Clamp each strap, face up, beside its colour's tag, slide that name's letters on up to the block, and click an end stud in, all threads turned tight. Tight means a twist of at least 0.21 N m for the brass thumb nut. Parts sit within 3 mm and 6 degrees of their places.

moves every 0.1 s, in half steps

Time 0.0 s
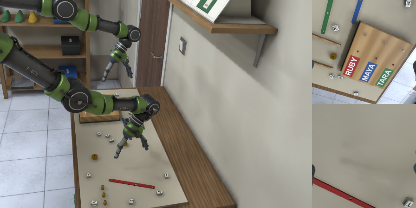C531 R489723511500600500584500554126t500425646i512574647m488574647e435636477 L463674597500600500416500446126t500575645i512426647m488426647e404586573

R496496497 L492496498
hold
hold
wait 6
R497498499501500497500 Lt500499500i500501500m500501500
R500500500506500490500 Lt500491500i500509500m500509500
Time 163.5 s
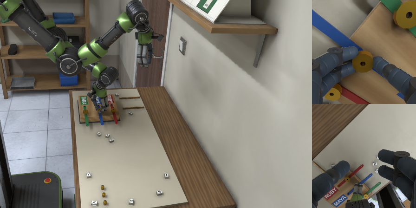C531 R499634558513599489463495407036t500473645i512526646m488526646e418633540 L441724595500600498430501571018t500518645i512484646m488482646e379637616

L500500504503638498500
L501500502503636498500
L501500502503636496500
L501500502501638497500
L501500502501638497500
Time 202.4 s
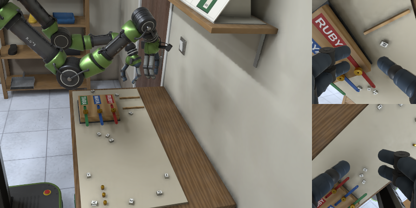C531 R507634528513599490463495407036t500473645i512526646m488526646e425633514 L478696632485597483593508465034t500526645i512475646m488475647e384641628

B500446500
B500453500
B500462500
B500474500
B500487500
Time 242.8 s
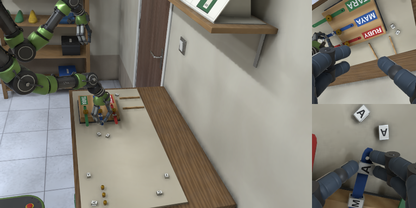C531 R447727574506597478418492443016t500484644i512517646m488518646e375644514 L416646643523596482529511595035t500527645i512475647m488474646e345651603

R485498547
R488500536
R492500523
R495500512
Ri500499500
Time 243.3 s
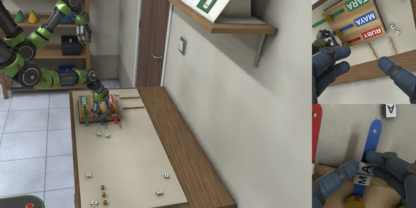C531 R445727582506597478418492443013t500485644i512511644m488518646e377640520 L416647644523596482529511595035t500527645i512475647m488474646e345651603

hold
hold
hold
Rt500504499m500494499
Rt500502499m500498499
Rt500499500i500501500m500501500
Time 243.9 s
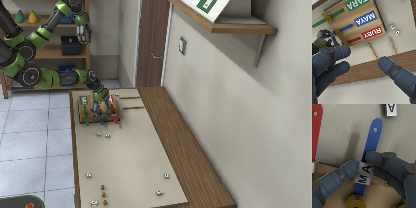C531 R445727582506598479418492443013t500485644i512510644m488519647e377640520 L416646644523596482529511595035t500527645i512475647m488474646e345651603

Rt500498500i500502500m500502500
Rt500496500i500504500m500503500
Rt500496500i500505501m500504500
Rt500492501i500513502m500505500
Rt500493501i500515502
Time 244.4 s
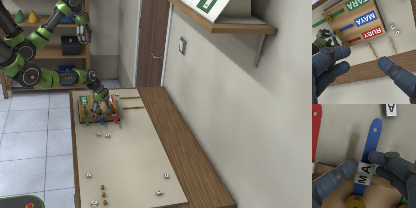C531 R445727582506598479418492443023t500479644i512515644m488524647e377640520 L416646644523596482529511595035t500527645i512475647m488474646e345651603

Ri500516503
Ri500506501
Rt500498500i500500501
Ri500497500
R498494497
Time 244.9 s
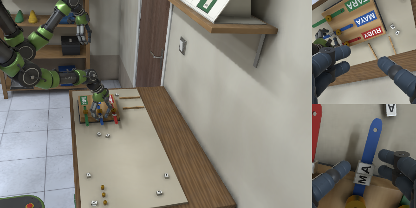C531 R445727582506598479418492443036t500474645i512526647m488526647e377640520 L416646644523596482529511595035t500527645i512475647m488474646e345651603

R499476494500504500500
R499458482500514500500
R503452448498546501500
R505462410498580501500
R507476377497610502500
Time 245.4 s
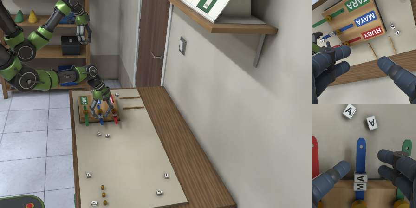C531 R446720572499597478405491469036t500473645i512526647m488526647e375643516 L415646644523596482529511595035t500527645i512475647m488474646e345651603

R508488358499624503500
R509494348499632503500
R509498344499634503500
R508498345497634504500
R507500343498634505500
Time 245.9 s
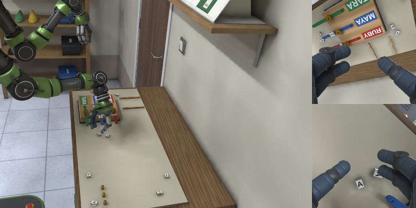C531 R447719541479597490420489560036t500473645i512526647m488526647e378646506 L416646643523596482529511595035t500527645i512475647m488474646e345651603

R507498343500634504500
R506500341500634504500
R503500341501634502500
R502500343503632498500
R500500344509630488500
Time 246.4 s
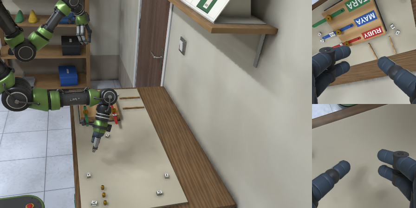C531 R449719509480597515506486599036t500473645i512526647m488526647e380649491 L416646643523596482529511595035t500527645i512475647m488474646e345651603

R499498350514628476500
R496498349517628472500
R497498351518628474500
R499500350518628483500
R500502351517630490500
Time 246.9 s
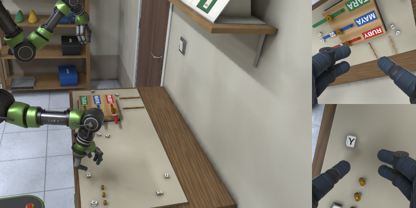C531 R450719478520594528579468552036t500473645i512526647m488526647e367655477 L415646643523596482529511595035t500527645i512475647m488474646e345651603

R501508353519630496500
R503514357518630499500
R502524368517622506500
R502530384516610516500
R501528415514584524500
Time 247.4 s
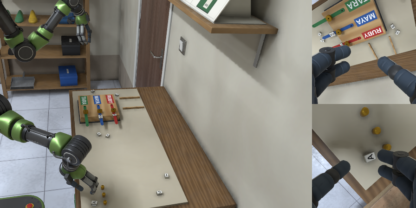C531 R451723449535592514590471466036t500473645i512526647m488526647e366654468 L416646643523596482529511595035t500527645i512475647m488474646e345651603

R501522444511556528500
R501512472507528521500
R500504488502512512500
hold
hold
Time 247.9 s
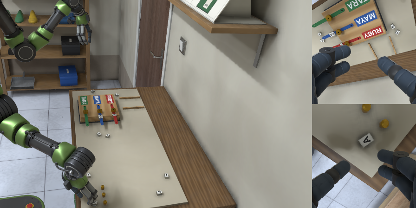C531 R451726444526596512584483449036t500473645i512526647m488526647e374652463 L416646643523596482529511595035t500527645i512475647m488474646e345651603

hold
hold
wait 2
R499498503
hold
R497498504
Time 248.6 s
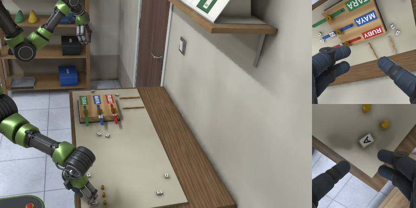C531 R451725444527596512585483449036t500473645i512526647m488526647e374652463 L416646643523596482529511595035t500527645i512475647m488474646e345651603

hold
hold
hold
R508488507497488490500
R519474517492474482500
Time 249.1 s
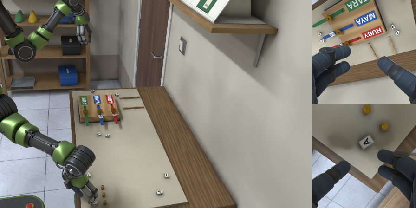C531 R452725445529595512586480452036t500473645i512526647m488526647e373652464 L416646643523596482529511595035t500527645i512475647m488474646e345651603

R535452531483452470500
R552434544476434465500
R571414557473416467500
R582402564469402474500
R591394569468396484500
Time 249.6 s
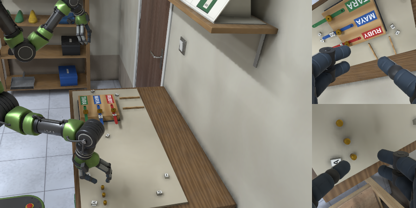C531 R465709455542590515590457508036t500473645i512526647m488526647e373652469 L415646643523596482529511595035t500527645i512475647m488474646e345651603

R592392570469392490500
R593390572469392494500
R593390572471392498500
R592390570476392506500
R591392569483394519500
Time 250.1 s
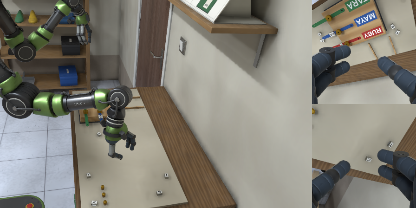C531 R486686470526593525553465577036t500473645i512526647m488526647e392644474 L416646643523596482529511595035t500527645i512475647m488474646e345651603

R582402562488402527500
R573414553493416529500
R554436539497436520500
R535454526500456509500
R515474515500474500500
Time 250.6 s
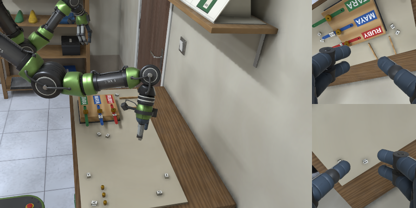C531 R499672480497596527511473596036t500473645i512526647m488526647e415625479 L416646643523596482529511595035t500527645i512475647m488474646e345651603

hold
hold
hold
hold
hold
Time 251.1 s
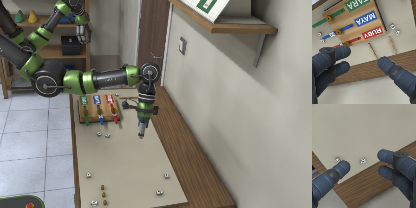C531 R499671481498596527508473596036t500473645i512526647m488526647e416624479 L416646643523596482529511595035t500527645i512475647m488474646e345651603

B503499500
B512498500
B524496500
B534494500
B540493500
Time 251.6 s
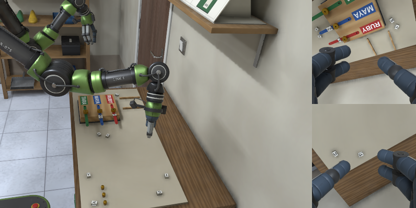C531 R509670482498596527508473596036t500473645i512526647m488526647e425623480 L425646644523596482529511595035t500527645i512475647m488474646e353650604

B542493500
B538494500
B528495500
B515497500
hold
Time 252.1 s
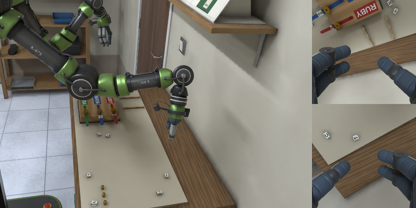C531 R526671483497596527508473596036t500473645i512526647m488526647e441625482 L443647646522596482529511595035t500527645i512475647m488474646e370651605

hold
hold
hold
hold
hold
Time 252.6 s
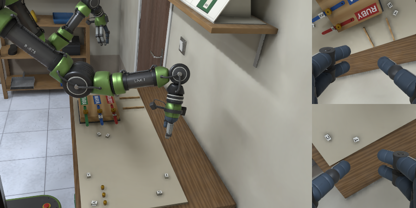C531 R524670483498596527508473596036t500473645i512526647m488526647e441624482 L440646646523596482529511595035t500527645i512475647m488474646e370650605

hold
hold
hold
hold
hold
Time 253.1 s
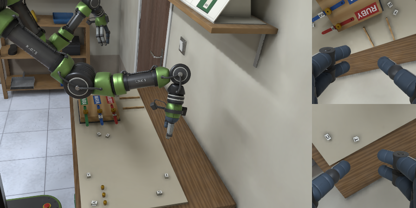C531 R524670483498596527508473596036t500473645i512526647m488526647e441624482 L441646645523596482529511595035t500527645i512475647m488474646e370651605

hold
hold
R498504501 L500504500
R496512500e503512501 L497512499e503514501
R495522498e503524501 L495524498e503526501
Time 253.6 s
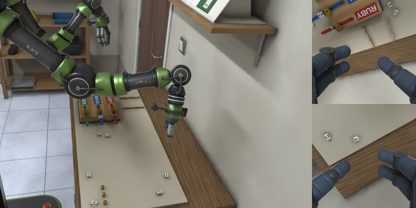C531 R524672483498596527508473596036t500473645i512526647m488526647e441625482 L441648646523596482529511595035t500527645i512475647m488474646e370651605

R495536498e504536500 L495536498e504540503
R497546499e504542500 L497546499e503546501
R497558499e503546501 L498558501e499552498
R498560501e503548501 L498562501e496554497
R497560499e503548501 L497560499e496554497
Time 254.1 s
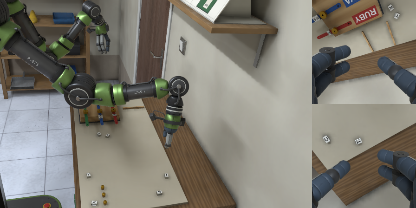C531 R524682483498596527508473596036t500473645i512526647m488526647e441634482 L441658646523596482529511595035t500527645i512475647m488474646e369661605

R497554499e503548501 L497554499e500552500
R497548499e504548500 L497548499e503550501
R497548499e504548500 L497548499e504550503
R497550499e504548500 L497550499e503552501
R497550499e503548501 L497552499e503552501
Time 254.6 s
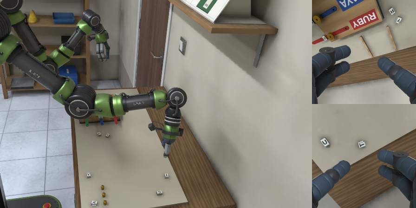C531 R524695483498596527508473596036t500473645i512526647m488526647e441645482 L441670646523596482529511595035t500527645i512475647m488474646e369672605

R497552499e503548501 L497552499e503552501
R497548499e503548501 L497550499e503552501
R497550499e503548501 L497552499e503552501
R497548499e503548501 L497550499e504552503
R497550499e503548501 L498552501e504552503
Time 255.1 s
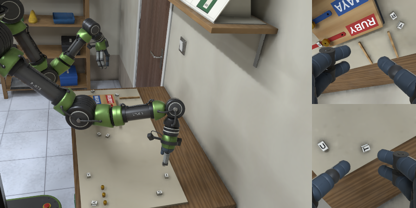C531 R524706483498596527508473596036t500473645i512526647m488526647e441657482 L441682645523596482529511595035t500527645i512475647m488474646e369683604

R498552501e503548501 L498552501e503552501
R498552501e503548501 L498552501e503552501
R498552501e503548501 L497550499e503552501
R497548499e503548501 L497548499e504552503
R497548499e503550501 L497550499e503552501
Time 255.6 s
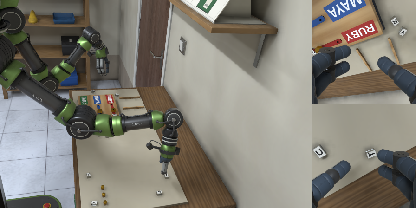C531 R524717483498596527508473596036t500473645i512526647m488526647e441668482 L441693646523596482529511595035t500527645i512475647m488474646e369695605

R497550499e503550501 L497552499e503552501
R497550499e503550501 L497552499e503552501
R497552499e503550501 L497550499e503552501
R497546499e503548501 L497546499e506550503
R497540499e504548500 L498540501e510548506
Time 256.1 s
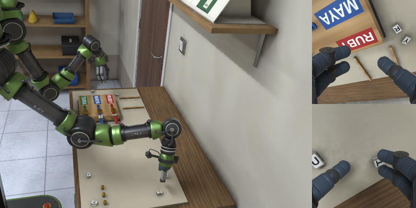C531 R524728483498596527508473596036t500473645i512526647m488526647e441679482 L441704645523596482529511595035t500527645i512475647m488474646e369706605

R497528499e504536500 L498528501e509536504
Re504520500 L498516501e506522503
hold
hold
hold
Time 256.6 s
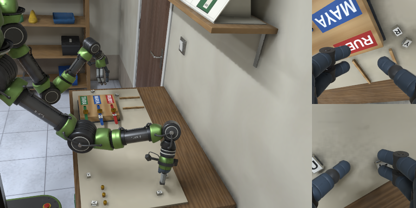C531 R524731483498596527508473596036t500473645i512526647m488526647e441684482 L441706646523596482529511595035t500527645i512475647m488474646e370711605

R504494511494480506500
R512488525487458510500
R523478542477430515500
R526474552469414517500
R524472548468420513500
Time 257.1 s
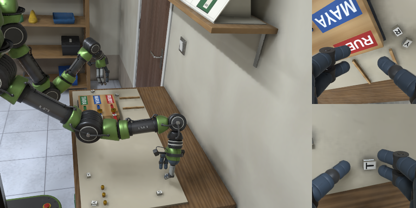C531 R528727489481598509471485595036t500473645i512526647m488526647e447677488 L441706646523596482529511595035t500527645i512475647m488474646e370711605

R517478539474436507500
R507486521486462503500
hold
L498498497
hold
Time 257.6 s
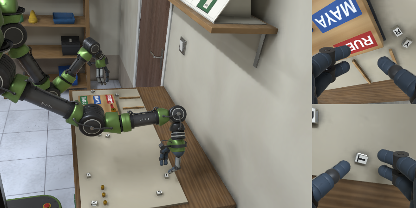C531 R530725493478597496451492587036t500473645i512526647m488526647e448673494 L441706646523596482529511595035t500527645i512475647m488474646e370711605

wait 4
R496498497
hold
hold
hold
R496514497500502500500
R495530496500504500500
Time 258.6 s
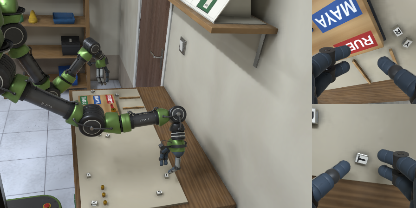C531 R530726492478597496451492587036t500473645i512526647m488526647e448673494 L441706646523596482529511595035t500527645i512475647m488474646e370711605

R494546494500506500500
R494550494
R495542496
R496532497499502498500
hold
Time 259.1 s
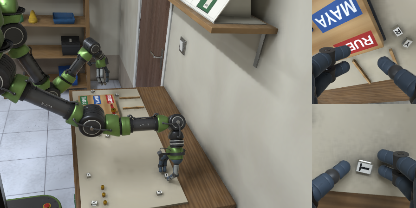C531 R529735492478597497454492588036t500473645i512526647m488526647e448673494 L441707646523596482529511595035t500527645i512475647m488474646e370711605

R497508499
R497500499500500500500
hold
Rt500500501
hold
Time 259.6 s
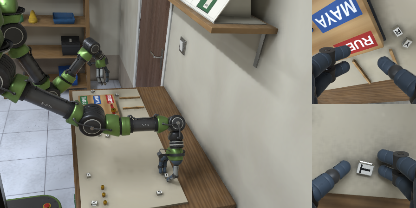C531 R529736491478597496454493589035t500474645i512526647m488526647e448673494 L441707646523596482529511595035t500527645i512475647m488474646e370711605

Rt500507501i500491500m500494500
Rt500510500i500489500
R496502500t500506500i500494500m500494500
Rt500506500i500495500m500494500
Rt500502499i500498499m500499499
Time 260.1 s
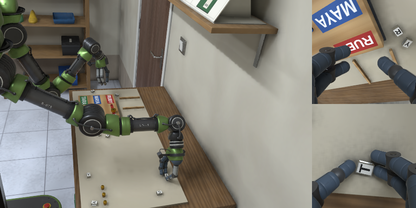C531 R529736491478598496454493589020t500481646i512516647m488518647e448673494 L441706646523596482529511595035t500527645i512475647m488474646e370711605

Rt500506498i500496499m500497499
Rt500509497i500493498m500495498
Rt500510497i500493498m500493498
R497494499t500507498
R496482497m500492498
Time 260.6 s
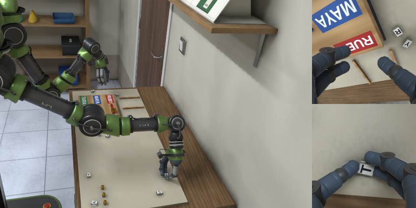C531 R529736492478597497454493589012t500485644i512509645m488519647e448673494 L441707646523596482529511595035t500527645i512475647m488474646e370711605

R496472497t500504499i500499500m500492498
R497468499t500501500i500502501m500494498
R496476500i500503501m500495498
R497486499
hold
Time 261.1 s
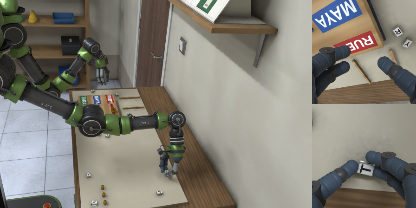C531 R529731492478598497454493588014t500484645i512511645m488518646e448674494 L441706646523596482529511595035t500527645i512475647m488474646e370711605

R497496499m500496499
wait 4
R497492499e503486501 L497492499e503492501
R497480499e503476501 L497480499e503480501
R496464497e503460501 L497466499e503466501
R496450497e503450501 L497452499e504454503
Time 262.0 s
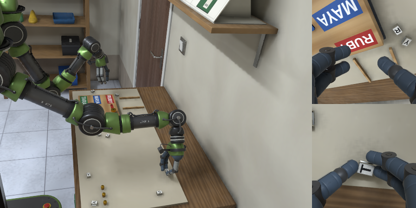C531 R529729492478597496454493588014t500484645i512511645m488519646e448671494 L441704646523596482529511595035t500527645i512475647m488474646e370708605

R496438497e503444501 L497438499e507446505
R497436499e503442501 L497436499e509444504
R497440499e504442503 L500440500e506444503
R497446499e504440503 L500446500e503446501
R497446499e504440503 L500446500e503446501
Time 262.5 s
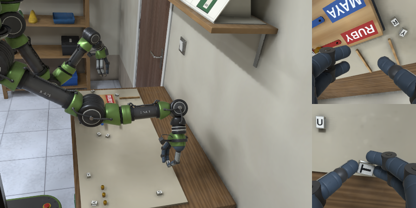C531 R529717491478597496454493588014t500484645i512511645m488519646e448660494 L441693646523596482529511595035t500527645i512475647m488474646e371697606

R497446499e503440501 L497446499e503446501
R497446499e503442501 L497446499e503446501
R496446500e503442501 L497446499e503446501
R496446500e503440501 L497446499e502446499
R497446499e504438500 L497446499e502446499
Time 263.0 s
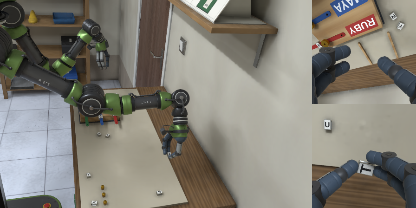C531 R529705492478597497454493589014t500484645i512511645m488519646e448649494 L441680646523596482529511595035t500527645i512475647m488474646e371686606

R497446499e504438500 L497446499e502446499
R496446497e504440500 L497448499e502446499
R496446497e504440500 L497446499e502446499
R496452497e504440500 L497452499e499448498
R497462499e505442502 L499462498e495452496
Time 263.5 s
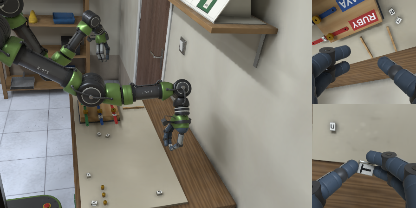C531 R529694491478597497454493589014t500484645i512511645m488519646e448638494 L441669646523596482529511595035t500527645i512475647m488474646e371675606

R497476499e505458502 L499478498e495468496
hold
hold
hold
R479502512500490500500 L497496499
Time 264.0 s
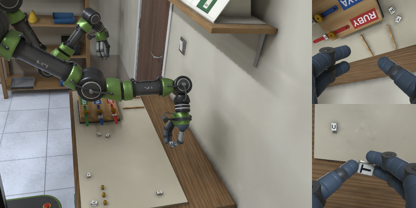C531 R529691491478597497454493589014t500484645i512511645m488519646e448633494 L441667646523596482529511595035t500527645i512475647m488474646e370671605

R457510526500480500500
R427522545500466500500
R403530561500456500500
R383538577500444500500
R369544586500438500500t500503499i500499500m500494498
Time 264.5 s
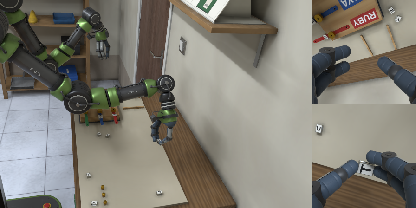C531 R515696501480598491434493574014t500484645i512511645m488519646e431652497 L441666646523596482529511595035t500527645i512475647m488474646e370671605

R364546589500434500500t500504499m500493498
R361546591500432500500t500505498i500498499
R360546589500432500500t500506498i500498499m500492498
R360548589501432502500i500498499
R360548589501432502500t500506498m500491497
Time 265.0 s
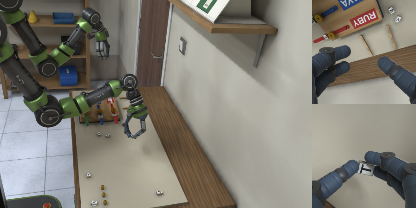C531 R486707521487598482406494534012t500485645i512509645m488519647e402670497 L441666646523596482529511595035t500527645i512475647m488474646e370671605

R362548588501432502500i500498500
R362548588500432500500m500490497
R362548588501432502500
R360550589501432502500m500492498
R362548588501432502500t500505499i500501500m500493498
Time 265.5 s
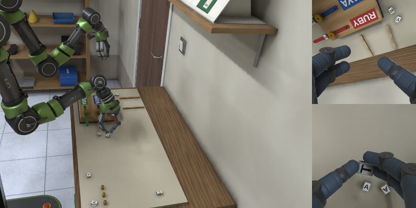C531 R457717540497597477402493484011t500485645i512508645m488519647e380676490 L441666646523596482529511595035t500527645i512475647m488474646e370671605

R369546585501436502500t500503499i500502500
R381542578503442501500t500502500i500502501m500494498
R407532559503456501500t500501500i500503501
R434522541503468501500m500495499
R464512522i500502501m500496499
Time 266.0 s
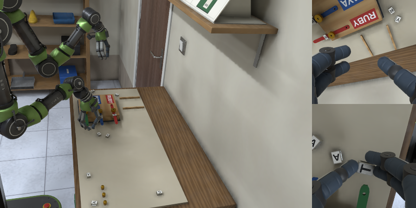C531 R434725555506597478415493447014t500484646i512510645m488518647e372677484 L441666646523596482529511595035t500527645i512475647m488474646e370671605

R484506509501492502500t500501499
Ri500502500m500497499
hold
R499498498t500502500i500501500m500496499
Rt500503499i500499500m500495498
